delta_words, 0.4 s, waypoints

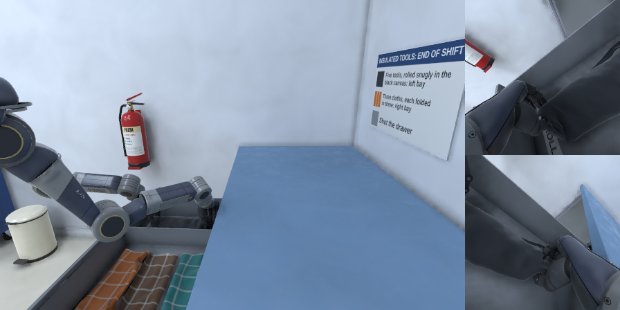R -132 570 899, 0 100 0, 11 0 99, 30, tips 15 25 124, 21 69 125, 4 70 125, -13 70 122, -27 72 110. L -358 566 931, 2 100 0, -10 0 -99, 30, tips 15 -24 125, 21 -70 126, 4 -69 126, -13 -70 122, -27 -72 109. Base. Camera 1282, -1 30 95, 100 4 0

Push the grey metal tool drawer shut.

R up 12 open 8t500495500i500503500m500503500r500505500l500503500 L up 12 near 1 open 7t500503500i500497500m500497500r500497500l500497500 B500500500
